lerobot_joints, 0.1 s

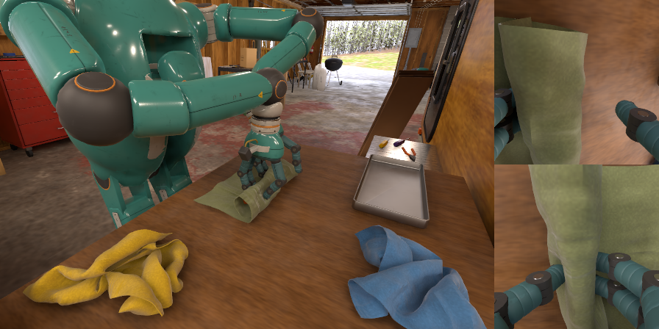R joints 67 30 -63 98 66 -95 -105, 407 -37 830, -1 0 -100, -100 -1 1, 15, tips 0 -17 144, 12 15 146, -12 15 145. L joints 93 40 -106 123 -139 73 120, 412 75 839, 51 0 -86, 86 1 51, 71, tips 0 43 146, 12 -44 147, -12 -46 146. Torso joints 483. Base. Camera 655 -511 1138, -47 78 -41, 85 53 3
{"right_j1.pos": 66.9, "right_j2.pos": 30.2, "right_j3.pos": -62.7, "right_j4.pos": 98.0, "right_j5.pos": 66.2, "right_j6.pos": -94.9, "right_j7.pos": -105.0, "right_grip.pos": 12, "right_thumb_x.pos": 0.0, "right_thumb_y.pos": -16.7, "right_thumb_z.pos": 143.9, "right_index_x.pos": 11.5, "right_index_y.pos": 15.3, "right_index_z.pos": 145.5, "right_middle_x.pos": -11.5, "right_middle_y.pos": 14.9, "right_middle_z.pos": 145.4, "left_j1.pos": 93.5, "left_j2.pos": 40.2, "left_j3.pos": -106.4, "left_j4.pos": 123.4, "left_j5.pos": -139.2, "left_j6.pos": 72.8, "left_j7.pos": 119.6, "left_grip.pos": 56, "left_thumb_x.pos": 0.0, "left_thumb_y.pos": 43.2, "left_thumb_z.pos": 145.6, "left_index_x.pos": 11.5, "left_index_y.pos": -44.4, "left_index_z.pos": 146.7, "left_middle_x.pos": -11.5, "left_middle_y.pos": -45.8, "left_middle_z.pos": 146.0, "t1.pos": 483.3, "forward.pos": 0.0, "left.pos": 0.0, "turn_left.pos": 0.0}

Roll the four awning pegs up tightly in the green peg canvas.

{"right_j1.pos": 67.1, "right_j2.pos": 30.3, "right_j3.pos": -62.6, "right_j4.pos": 98.1, "right_j5.pos": 66.1, "right_j6.pos": -95.0, "right_j7.pos": -104.9, "right_grip.pos": 0, "right_thumb_x.pos": 0.0, "right_thumb_y.pos": -5.7, "right_thumb_z.pos": 139.8, "right_index_x.pos": 11.5, "right_index_y.pos": 5.3, "right_index_z.pos": 142.5, "right_middle_x.pos": -11.5, "right_middle_y.pos": 5.8, "right_middle_z.pos": 142.8, "left_j1.pos": 94.3, "left_j2.pos": 41.0, "left_j3.pos": -105.7, "left_j4.pos": 121.4, "left_j5.pos": -132.6, "left_j6.pos": 69.3, "left_j7.pos": 115.3, "left_grip.pos": 64, "left_thumb_x.pos": 0.0, "left_thumb_y.pos": 43.7, "left_thumb_z.pos": 145.4, "left_index_x.pos": 11.5, "left_index_y.pos": -53.1, "left_index_z.pos": 146.4, "left_middle_x.pos": -11.5, "left_middle_y.pos": -55.8, "left_middle_z.pos": 147.0, "t1.pos": 482.5, "forward.pos": 0.0, "left.pos": 0.0, "turn_left.pos": 0.0}
